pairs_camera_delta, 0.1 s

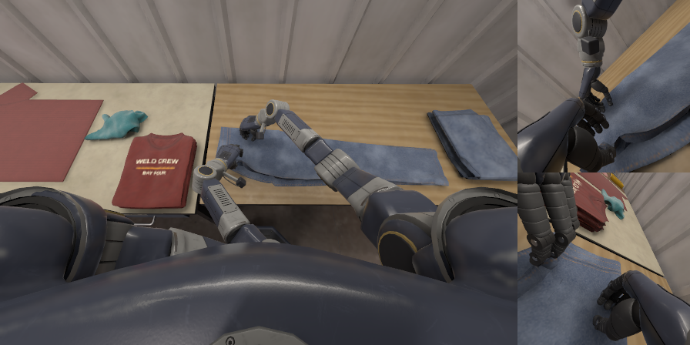R -44 -164 821, 0 41 91, -93 -33 15, 16, tips 15 31 125, 21 62 125, 4 62 125, -13 63 122, -28 65 109. L -90 -52 729, 10 13 99, -33 94 -9, 31, tips 15 -24 124, 21 -70 126, 4 -70 125, -12 -70 122, -27 -72 109. Base. Head 0 66. Camera 1537, 0 -41 -91

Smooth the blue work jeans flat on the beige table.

R: position x=+0 y=+1 z=+2 grip=-1 thumb thumb_x=+0 thumb_y=+0 thumb_z=+0 index index_x=+0 index_y=+0 index_z=+0 middle middle_x=+0 middle_y=+0 middle_z=+0 ring ring_x=+0 ring_y=+0 ring_z=-1 little little_x=+0 little_y=+0 little_z=+0 | L: position x=+0 y=+0 z=+0 rotation rx=+0.1 ry=+0.0 rz=-0.1 grip=+1 thumb thumb_x=+0 thumb_y=+0 thumb_z=+0 index index_x=+0 index_y=+0 index_z=+0 middle middle_x=+0 middle_y=+1 middle_z=+0 ring ring_x=+0 ring_y=+0 ring_z=+0 little little_x=+0 little_y=+0 little_z=+0 | base forward=+0 left=+0 turn_left=+0.0
